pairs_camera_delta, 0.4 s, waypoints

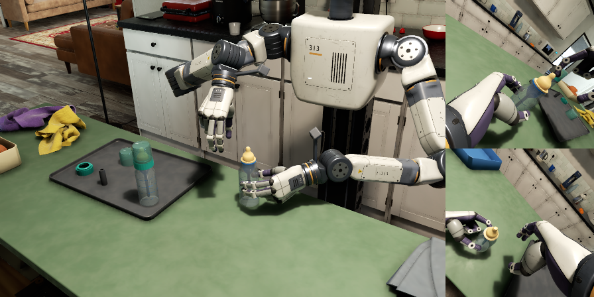R 1 -21 1139, 5 88 46, -36 45 -82, 62, tips 15 8 124, 24 85 125, 6 85 126, -10 41 62, -22 39 56. L 74 85 1146, -84 5 54, 47 -43 77, 47, tips 15 -16 124, 23 -78 125, 6 -78 125, -10 -43 56, -22 -41 51. Base. Camera 686, -5 -88 -47

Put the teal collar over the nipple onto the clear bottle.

R: position x=-128 y=-6 z=+69 rotation rx=+0.2 ry=+1.2 rz=+1.1 thumb thumb_x=+0 thumb_y=+0 thumb_z=+0 index index_x=+0 index_y=+1 index_z=+0 middle middle_x=+0 middle_y=+1 middle_z=+0 ring ring_x=-1 ring_y=-1 ring_z=+3 little little_x=+0 little_y=+0 little_z=+3 | L: position x=+0 y=+0 z=+0 rotation rx=+0.1 ry=+0.0 rz=+0.0 grip=-14 thumb thumb_x=+2 thumb_y=-33 thumb_z=-9 index index_x=-1 index_y=+16 index_z=-3 middle middle_x=+0 middle_y=+17 middle_z=-5 ring ring_x=+0 ring_y=+0 ring_z=+0 little little_x=+0 little_y=+0 little_z=+0 | base forward=+0 left=+0 turn_left=+0.0
